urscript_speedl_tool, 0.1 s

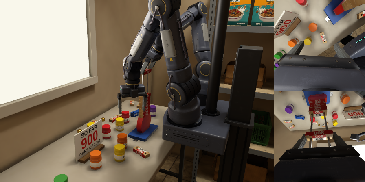R 53 248 1177, -43 87 23, -47 0 -89, 90. L -17 404 989, 0 100 0, 96 0 29, 107. Base. Camera 626, 0 30 95, 100 -1 0

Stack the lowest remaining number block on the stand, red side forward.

speedl(in_tool([0.025, 0.009, 0.032, 0.01, -0.61, 0.01]), a=5) # right
rq_move(60) # right
speedl(in_tool([0.000, 0.000, 0.000, 0.00, 0.00, 0.00]), a=5) # left
rq_move(7) # left
set_base([0.000, 0.000, 0.00])
